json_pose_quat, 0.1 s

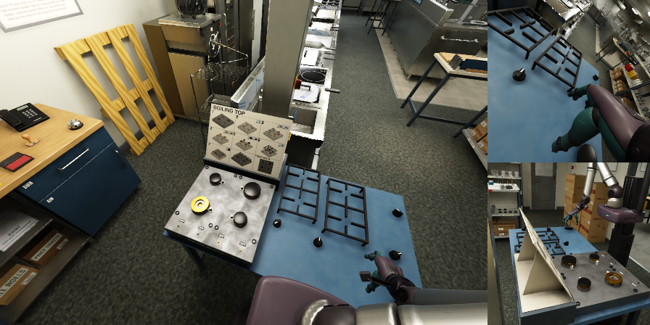R 314 -188 119, 0 0 -100, 100 -8 0, 96, tips 15 -9 124, 24 103 125, 6 103 125, -10 40 66, -22 39 59. Base. Camera 15 180 886, 62 23 -75, 35 -94 0
{"arm": {"position": [0.314, -0.188, 0.119], "rotation": [0.002, -0.734, -0.679, -0.002], "gripper": 0.096, "thumb": [0.015, -0.009, 0.124], "index": [0.024, 0.103, 0.125], "middle": [0.006, 0.103, 0.125], "ring": [-0.010, 0.040, 0.066], "little": [-0.022, 0.039, 0.059]}, "base": [0.000, 0.000, 0.000]}

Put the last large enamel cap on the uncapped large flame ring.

{"arm": {"position": [0.294, -0.255, 0.112], "rotation": [0.001, -0.749, -0.663, -0.002], "thumb": [0.015, -0.010, 0.123], "middle": [0.006, 0.104, 0.125], "ring": [-0.010, 0.041, 0.066], "little": [-0.021, 0.039, 0.059]}}
